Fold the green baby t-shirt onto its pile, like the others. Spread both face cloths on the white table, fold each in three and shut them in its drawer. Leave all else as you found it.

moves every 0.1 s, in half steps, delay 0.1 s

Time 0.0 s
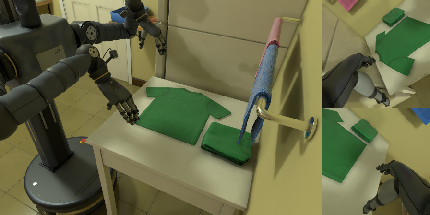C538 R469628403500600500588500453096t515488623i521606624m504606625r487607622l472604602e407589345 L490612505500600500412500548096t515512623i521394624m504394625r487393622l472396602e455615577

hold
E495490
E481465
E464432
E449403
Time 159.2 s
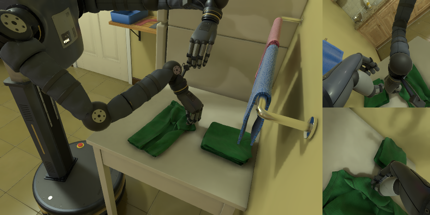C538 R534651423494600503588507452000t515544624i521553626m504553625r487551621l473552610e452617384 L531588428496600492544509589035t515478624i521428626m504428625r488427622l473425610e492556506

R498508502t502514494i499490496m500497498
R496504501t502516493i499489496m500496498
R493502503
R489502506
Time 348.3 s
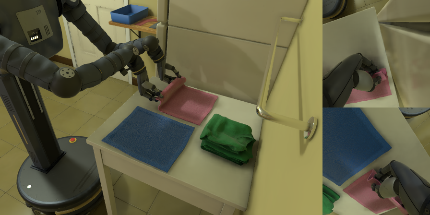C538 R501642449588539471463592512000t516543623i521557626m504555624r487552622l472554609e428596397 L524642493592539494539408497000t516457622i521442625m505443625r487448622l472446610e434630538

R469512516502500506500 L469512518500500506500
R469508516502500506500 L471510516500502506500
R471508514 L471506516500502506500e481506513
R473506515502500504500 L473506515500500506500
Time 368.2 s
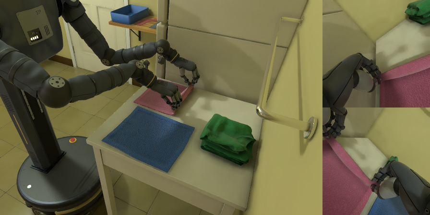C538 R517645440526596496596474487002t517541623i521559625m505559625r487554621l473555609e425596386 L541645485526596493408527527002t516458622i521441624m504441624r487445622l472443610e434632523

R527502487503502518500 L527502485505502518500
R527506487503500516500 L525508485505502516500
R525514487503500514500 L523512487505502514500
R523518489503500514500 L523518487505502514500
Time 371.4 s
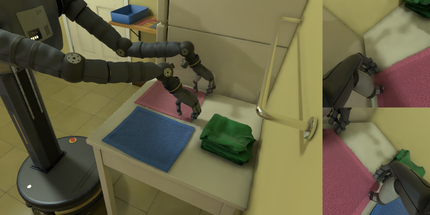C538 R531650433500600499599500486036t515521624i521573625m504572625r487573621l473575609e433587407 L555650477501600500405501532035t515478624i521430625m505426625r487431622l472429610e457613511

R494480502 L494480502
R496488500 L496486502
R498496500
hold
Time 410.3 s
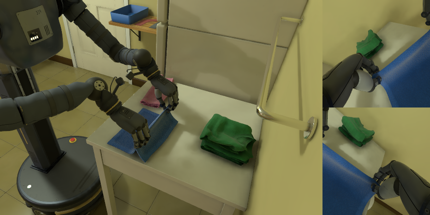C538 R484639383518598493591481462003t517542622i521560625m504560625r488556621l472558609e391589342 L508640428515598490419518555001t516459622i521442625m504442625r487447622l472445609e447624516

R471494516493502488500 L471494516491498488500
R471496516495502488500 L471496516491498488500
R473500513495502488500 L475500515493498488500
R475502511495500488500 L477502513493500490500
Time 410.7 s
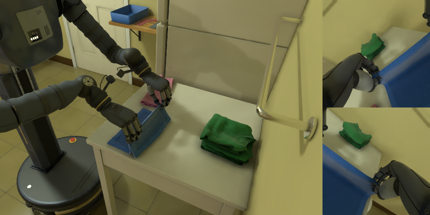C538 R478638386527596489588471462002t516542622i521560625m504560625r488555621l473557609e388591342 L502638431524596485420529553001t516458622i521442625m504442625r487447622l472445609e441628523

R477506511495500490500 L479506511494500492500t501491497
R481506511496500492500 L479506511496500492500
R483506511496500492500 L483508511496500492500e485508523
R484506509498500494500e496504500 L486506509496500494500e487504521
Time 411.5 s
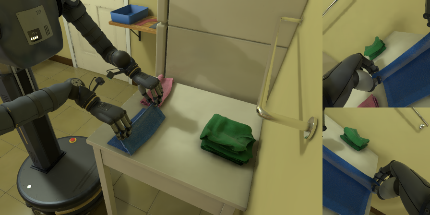C538 R472639390536592485584461463002t516542622i520560625m504560625r488555621l473557609e385594342 L496640434532592479423538551001t516458622i521441625m504442625r487447622l472445609e435631529

hold
L500500502
R496502502498500498500 L496502502500500498500
R492506504498500496500 L492506504498500496500
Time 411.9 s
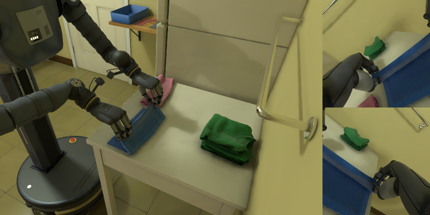C538 R472640390536592485584461463002t516542622i520560625m504560625r488555621l473557609e384595342 L495640434532592479423538551001t516458622i521441625m504442625r487447622l472445609e435631529

R488508507498500496500 L488508507496500494500
R488508507498500494500 L486508509496500492500
R486512507496500492500 L486510509496500492500
R486514507496502492500 L486512507496500492500
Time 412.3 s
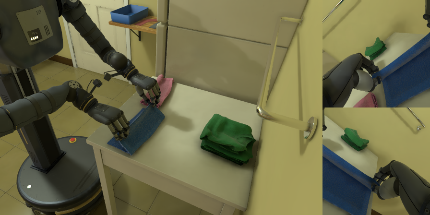C538 R470641391540590483583457464002t516542622i520560625m504560625r488555621l473557609e384596342 L493642436536590477425543550001t516458622i521441625m504442625r487447622l472445609e431633532

R486514509496502492500 L486514507494500492500
R486514507496500492500 L484514509494500492500
R484516507496500492500 L484514509496498492500
R484516507498500492500 L486514507496498492500
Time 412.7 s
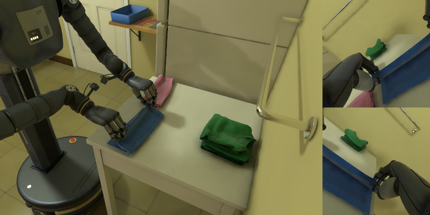C538 R466645393545587479579450465002t516542622i520560625m504560625r488555621l473557609e381601344 L490645438542587473427550547001t516458622i521441625m504442625r487447622l472445609e424635536

R488516507498500492500 L486516507496500494500
R490516505498502494500 L488516507496500494500
R490516505498502494500 L490514507496500494500
R490514505496500494500 L490514505496500494500
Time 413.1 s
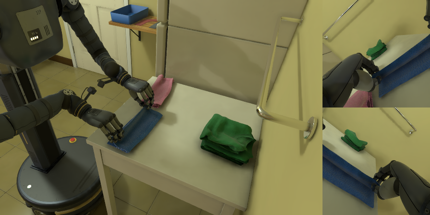C538 R464648394550584478577446465002t516543622i520560625m504560625r488555621l473557609e380604345 L488648439546584470430555545001t516458622i521441625m504442625r487447622l472445609e418637538

R492512504498500494500e502506504 L492514504
R494510504 L494512504498500496500
hold
R498502500498500500500
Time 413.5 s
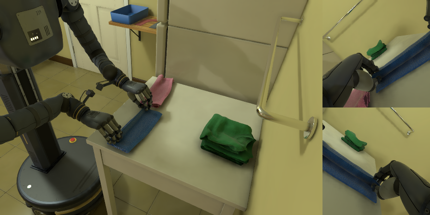C538 R463650395552582477575443466002t516543622i520560625m504560625r488555621l473557609e380605346 L486650440549582469431558544001t516458622i521441625m504442625r487447622l472445609e414638539

hold
hold
hold
Rt500506498i500492498 L500500500500498500500t500492497
R500498500502500498500t500504499i500494498 L498500500t500496499i500507498m500503499r500499500l500499500
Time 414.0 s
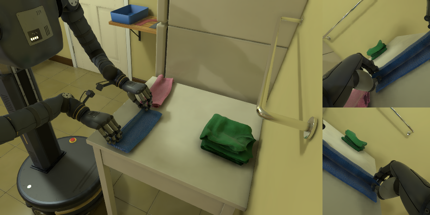C538 R463650394552582476575443467002t516543622i520560625m504560625r488555621l473557609e380605346 L486650439549582469431558544001t516458622i521441625m504442625r487447622l472445609e414638539

Rt500503499m501497499 L498500500t499504501i500501499m500499499r500494500l500494500
Rt499500500i500496498m501499499r500502500l500502500 L498498500t499509502i500498500m500497500r500492500l500492500
Rt499493502i500501500m500502500r500506500l500506500 Lt499511502i500497500m500496500r500492500l499492500
R498500500t499489502i500503500m500504500r500508500l500506500 L498498500t499511501i500495500m500495500r500494500l500494500
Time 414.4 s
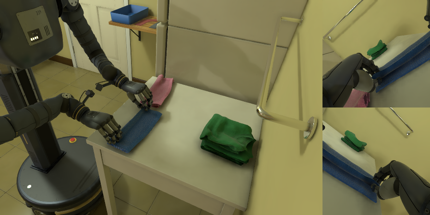C538 R463650394552582477575443466005t516540623i521559625m504560625r488557621l473559609e380605346 L486650439549582470431558544010t515465624i521440625m504440625r487440622l472438609e414638539

R496498502t499489502i500505501m500505501r500508500l500507500 L496498500t500506500m500496500r500496500l500495500
R494498502t500492501l500506500 L494498502r500497500
R494498504i500504500m500503500r500504500l500505500 L492498504t500502500i500498500m500498500r500497500l500497500
R490498507i500502500 L490498507
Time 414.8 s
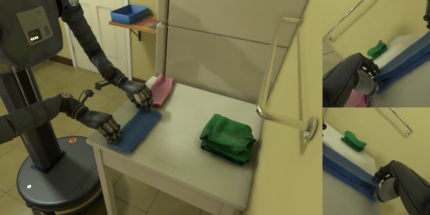C538 R462650395552582477575443466020t515529625i521564626m504564626r488564621l473566609e379605346 L485650440549582470431558544020t515471624i521436625m504436625r487436622l472433609e413638539

R488498509t500498500i500502500m500502500r500503500l500502500 L488500507t500502500i500497500m500498500r500497500l500498500
R488498507l500502500 L488498507
R488498507t500497500i500502500m500502500r500502500l500502500 L488496507t500502500i500498500m500497500r500498500l500498500
R486498507t500498500 L486498507500500502500m500498500
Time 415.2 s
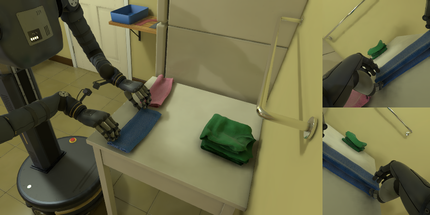C538 R459649396552582477575443466024t515527625i521566626m504567625r488568621l473569609e378606346 L482649441549582470431558544024t515473624i521433625m504433625r487432622l472431609e411638541

R486498507t500498500i500502500m500502500r500502500l500502500 L486498507t500502500i500498500m500498500r500498500l500498500
R486498507500500502500 L486498507e499496512
R484496507t500498500i500502500m500502500r500502500l500502500 L486496509t500502500i500498500m500498500r500498500l500498500e499496512
R486496509 L486496507502500502500e496498508
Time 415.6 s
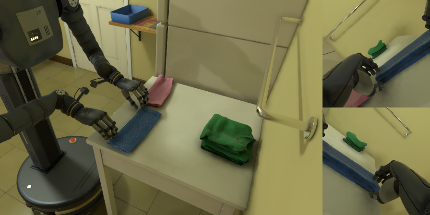C538 R456649398552582477575443466028t515525624i521568626m504569625r488570621l473571609e377607346 L479649443548582470430557544028t515475624i521431625m504431625r487430622l472429609e410638543

R488496509502500502500t500498500i500502500m500502500r500501500l500502500 L486494507t500502500i500499500m500498500r500499500l500498500
R488492507r500501500 L488492505502500504500
R490488505502500504500t500498500r500501500 L490490507i500499500r500499500
R492484504i500501500 L492484504502500504500
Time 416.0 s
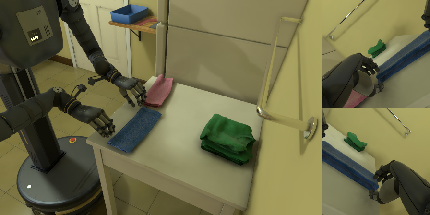C538 R454647399551583478576444465032t515524624i521570626m504570625r488571621l473573609e377607346 L477647444547584471429555544031t514476624i521430625m504430625r487429622l472427609e410638544

R492480502500500504500m500501500r500501500l500501500 L492482504502500504500t501502500i500498500m500499500r500499500l500499500
R492476502502500506500 L494476504502500504500
R494472502t500499500i500501500m500501500r500501500e508486494 L494472504502500504500r500499500l500498500
R494470502502500504500 L496468502502500504500
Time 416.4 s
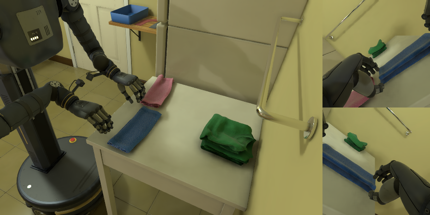C538 R452642400548585479578448465034t514522624i521571626m504571625r487572622l473574609e378605345 L475642445544585472428552545034t515478624i521428625m504429625r487428622l472426609e412637544

R496472502 L496470502502500504500
R498482500500500502500 L498482502
R498494500500500502500
R500498500 L500500500
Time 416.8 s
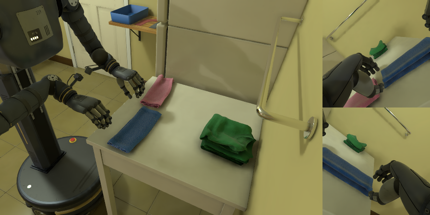C538 R451638400546586480579450464035t514522624i521572626m504572625r487572622l473574609e378604344 L475638446542586473427550546035t515478624i521428625m504429625r487428622l472425609e414637543

hold
hold
B498500494
B495500483
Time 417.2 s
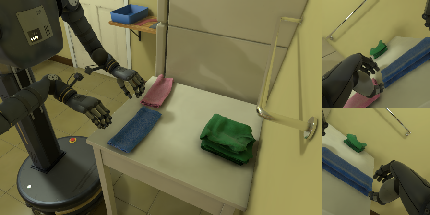C538 R451638400546587479579450464035t514522624i521572626m504572625r487572622l473574609e378603344 L474638445542587473427550546035t515478624i521428625m504429625r487428622l472425609e414637543

R498500500 B492500469
R496500498 L496498498 B489500457
B486501447
B483501439
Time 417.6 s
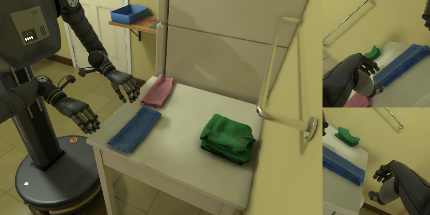C538 R437638391543587474574450455035t514522624i521572626m504572625r487572622l473574609e358603344 L466638433539587468433550555035t515478624i521428625m504429625r487428622l472425609e418637537

L498500498 B482501433
R498498500 B481501429
B480501425
B479502424
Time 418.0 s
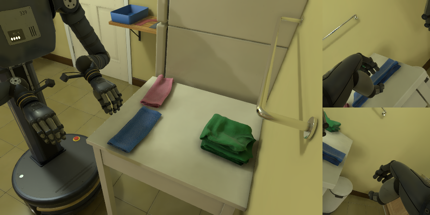C538 R411638379536587465562450440035t514522624i521572626m504572625r487572622l473574609e323603351 L448638414531587461446550568035t515478624i521428625m504429625r487428622l472425609e423637526

R498500501 L500498500500502500500 B479502424
B480501429
L501500502 B482501435
B484501441
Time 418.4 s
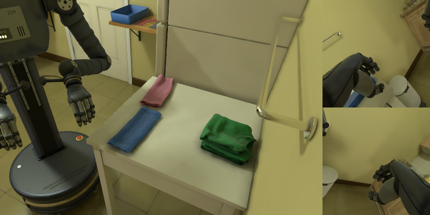C538 R381638374528586458548450428035t514522624i521572626m504572625r487572622l473574609e290603365 L425638399521587455463550578035t515478624i521428625m504429625r487428622l472425609e427637514

R503500500 L503500500 B486501449
B489501460
L501500502 B493501472
R503500500 B496500484
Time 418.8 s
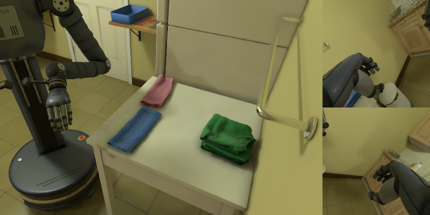C538 R364638373523586455538450422035t514522624i521572626m504572625r487572622l473574609e272603376 L411638393515586452474550582035t515478624i521428625m504429625r487428622l472425609e427637507

R506500500 L504502502500498500500 B498500497
L503500500 B497500509
B494500522
L501500501 B491500535
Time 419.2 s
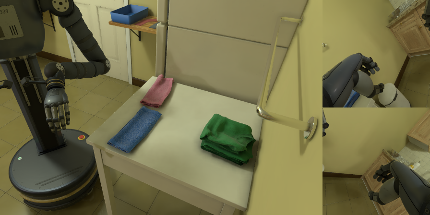C538 R366638375523587456539450423035t514522624i521572626m504572625r487572622l473574609e274604377 L413638396517587453471550582035t515478624i521428625m504429625r487428622l472425609e426637510

L501500504 B488500547
R501500502 B484500556
R503500500 B482499564
L500498503 B481499571
